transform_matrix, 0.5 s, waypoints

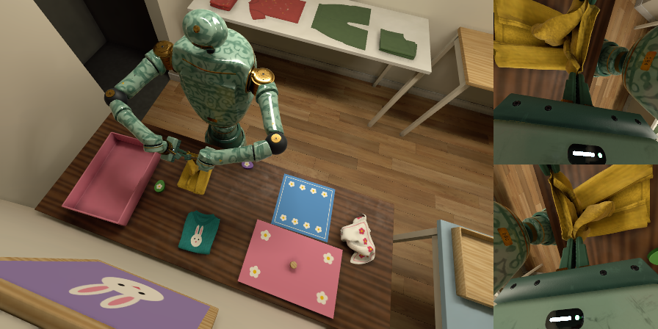R 418 -45 152, -35 28 -89, 93 0 -37, 4. L 407 81 153, -36 -28 -89, -93 0 38, 3. Base. Camera 809 386 1124, -41 -10 -90, -32 95 5
right matrix: 0.104 0.929 -0.355 0.418 0.961 -0.001 0.277 -0.045 0.257 -0.369 -0.893 0.152; gripper: 0.004
left matrix: 0.109 -0.927 -0.360 0.407 -0.959 -0.003 -0.283 0.081 0.261 0.376 -0.889 0.153; gripper: 0.003
base: 0.000 0.000 0.000

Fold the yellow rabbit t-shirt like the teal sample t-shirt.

right matrix: 0.121 0.911 -0.395 0.463 0.961 -0.008 0.275 -0.043 0.247 -0.413 -0.877 0.121; gripper: 0.002
left matrix: 0.119 -0.908 -0.402 0.453 -0.960 -0.001 -0.281 0.083 0.254 0.419 -0.872 0.121; gripper: 0.002
